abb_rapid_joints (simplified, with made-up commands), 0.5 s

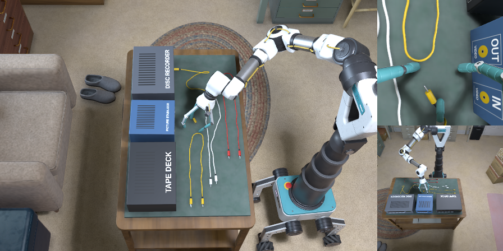R joints 37 50 -58 106 46 -65 87, 614 -237 32, 38 16 -91, 76 -62 21, 77, tips 0 -47 198, 36 21 197, -40 23 198. Torso joints 435. Base. Camera 778 775 1785, -7 -50 -86, -99 11 2
MoveAbsJ [37.0,50.4,-57.8,106.3,45.7,-64.6,87.0], v10, fine, tool0;
g_MoveTo 76.7;
Set_thumb [0.0,-46.7,197.5];
Set_index [35.8,20.6,196.9];
Set_middle [-39.9,23.4,197.5];
Set_torso [435.2];
Set_base [0.0,0.0,0.0];

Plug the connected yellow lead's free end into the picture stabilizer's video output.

MoveAbsJ [40.3,53.4,-59.4,104.1,58.9,-62.1,63.1], v30, fine, tool0;
g_MoveTo 84.2;
Set_thumb [0.0,-49.2,197.5];
Set_index [36.0,20.9,197.5];
Set_middle [-48.3,26.6,198.4];
Set_base [0.0,0.1,0.0];
